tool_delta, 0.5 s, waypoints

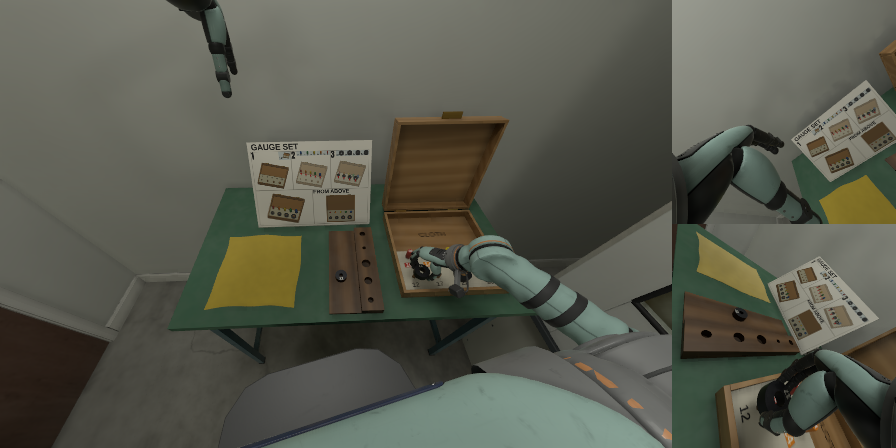R 237 554 304, 0 100 0, -59 0 80, 35, tips 13 13 104, 18 60 105, 3 60 106. L -161 114 383, 0 100 0, 24 0 -97, 81, tips 13 10 103, 18 -89 104, 3 -90 105. Base. Head -14 49. Camera 657, 0 76 65, 100 0 0

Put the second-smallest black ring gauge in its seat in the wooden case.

R431472526500500500485t501517497i499490498m500494498 L500500500 B500500500
